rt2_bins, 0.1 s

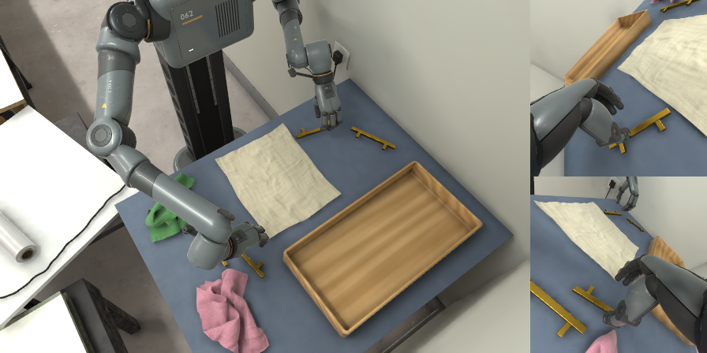R 610 -216 879, 0 0 -100, -17 99 0, 64, tips 17 7 124, 27 86 125, 6 88 125, -16 87 121. L 379 227 871, 0 0 -100, -98 20 0, 36, tips 17 -20 123, 26 -73 124, 6 -73 125, -15 -73 121. Base. Camera 984 -365 1938, -43 26 -87, 54 84 -1

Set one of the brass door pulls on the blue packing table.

0 128 128 125 128 128 128 104 128 129 128 128 126 128 128 127 128 128 127 128 127 128 125 128 128 128 158 128 128 128 128 128 128 128 128 128 128 128 128 128 128 128
